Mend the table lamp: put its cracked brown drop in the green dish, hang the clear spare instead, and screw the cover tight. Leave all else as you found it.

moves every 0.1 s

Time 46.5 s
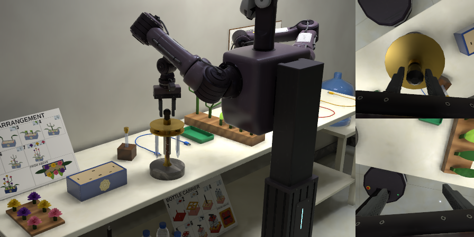C520 R569675781500600500549500587110e640592775 L490674734500600500400500494040e475571667

L500499498500555499500e499503502
L500499498500555499500
L500500499500554500500e501500503
L500499499501554500500e499504503
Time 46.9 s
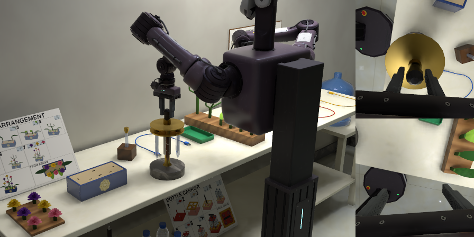C520 R569675781500600500549500587110e640592775 L490674734500600500428501569040e475570667

L500500499500554500500e500502502
L500499498500555500500e500503502
L500499498500553500500
L500500498500543500500
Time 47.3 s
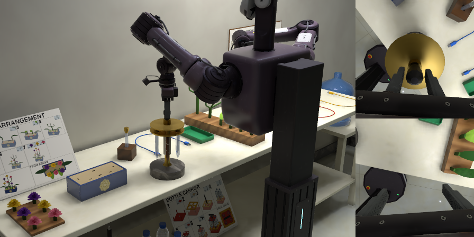C520 R569675781500600500549500587110e640592775 L490674734500600499499501600040e476571667

L500499499500529500483
L500499498500505500500
L500499499500482500500
L500500498500463500500
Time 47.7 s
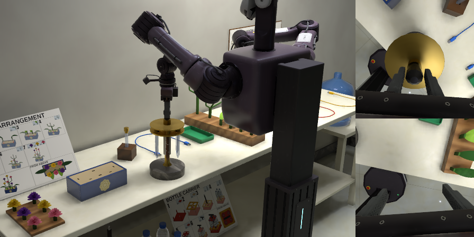C520 R569675781500600500549500587110e640592775 L490674734500600499495501600032e476570667

L499500498500450500500
L500500499501446500500
L500500499501445500500
L500500499500445500500
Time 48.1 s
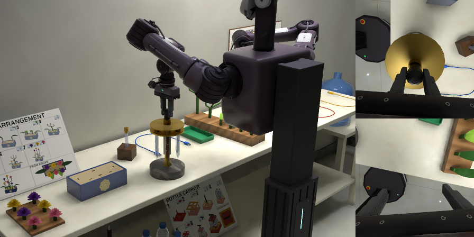C520 R569675781500600500549500587110e640592775 L490674734501600499424501565031e472576666

L500500499500445500500
L500500499501446500500e494511500
L500500499500446500500
L500500499500445500500
